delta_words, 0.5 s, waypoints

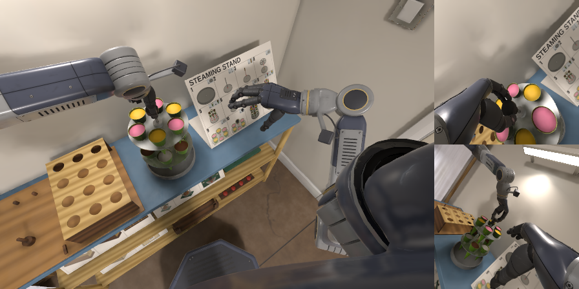R 87 421 362, -55 82 17, -78 -57 25, 96, tips 15 -12 123, 21 106 124, 4 106 125, -13 107 122, -28 104 102. L -190 435 405, 0 100 0, 39 0 -92, 30, tips 17 -23 124, 24 -67 125, 6 -68 125, -10 -43 56, -22 -42 51. Base. Camera 734, 0 84 54, 100 0 0

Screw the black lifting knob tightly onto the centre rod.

R right 0 L down 11 away 1 close 15t500481496i499509498m500509497r500501500l500500500 B500500500
